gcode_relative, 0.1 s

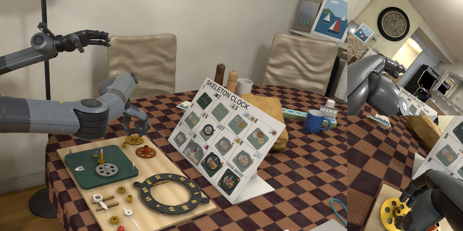R 665 -89 50, 0 3 -100, 96 -30 -1, 27, tips 17 25 123, 25 69 125, 6 69 125, -13 40 67. L 581 99 358, 21 -98 -3, -94 -19 -30, 96, tips 17 13 122, 29 -106 123, 6 -107 125, -18 -107 121. Base. Camera -12 -1092 736, 59 68 -44, 79 -61 11

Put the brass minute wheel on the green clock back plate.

T1 G91 G1 X0.2 Y0.0 Z-2.4
